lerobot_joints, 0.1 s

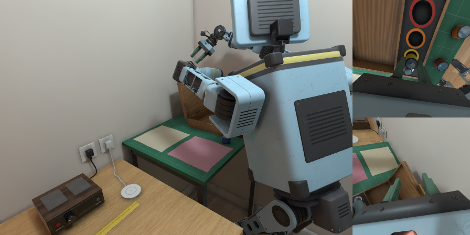R joints 136 1 -86 42 -61 65 -64, 653 85 1281, 32 67 -67, 86 9 51, 56. L joints 128 10 -111 96 -77 71 18, 450 -1 949, 0 0 -100, -89 -45 0, 30. Torso joints 441. Base. Camera -519 671 1411, 87 -32 -37, -37 -93 -6
{"right_j1.pos": 135.8, "right_j2.pos": 1.3, "right_j3.pos": -86.0, "right_j4.pos": 41.8, "right_j5.pos": -60.7, "right_j6.pos": 65.1, "right_j7.pos": -64.3, "right_grip.pos": 51, "left_j1.pos": 127.6, "left_j2.pos": 10.1, "left_j3.pos": -111.1, "left_j4.pos": 96.4, "left_j5.pos": -76.7, "left_j6.pos": 70.7, "left_j7.pos": 18.3, "left_grip.pos": 28, "t1.pos": 441.3, "forward.pos": 0.0, "left.pos": 0.0, "turn_left.pos": 0.0}

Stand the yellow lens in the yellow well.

{"right_j1.pos": 135.8, "right_j2.pos": 1.3, "right_j3.pos": -86.0, "right_j4.pos": 41.9, "right_j5.pos": -60.7, "right_j6.pos": 65.1, "right_j7.pos": -64.3, "right_grip.pos": 51, "left_j1.pos": 127.4, "left_j2.pos": 10.0, "left_j3.pos": -111.2, "left_j4.pos": 96.4, "left_j5.pos": -76.9, "left_j6.pos": 70.6, "left_j7.pos": 18.3, "left_grip.pos": 19, "t1.pos": 441.3, "forward.pos": 0.0, "left.pos": 0.0, "turn_left.pos": 0.0}
